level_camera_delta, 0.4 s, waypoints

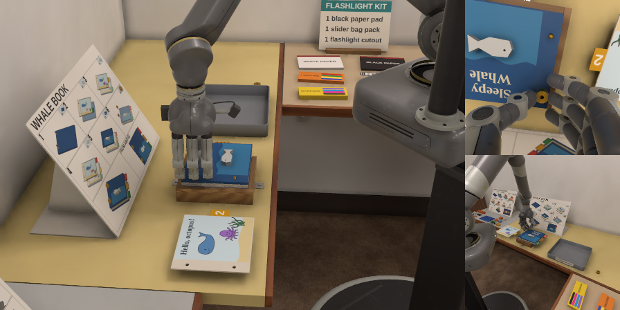R -91 723 1138, 0 100 0, 0 0 -100, 16, tips 0 -21 176, 30 16 178, 0 18 178, -30 16 177. Base. Camera 804, -1 52 85, 100 1 0

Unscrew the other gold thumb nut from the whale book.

R500502500500398500501t500499500i500501500m500501500r500501500 B500500500
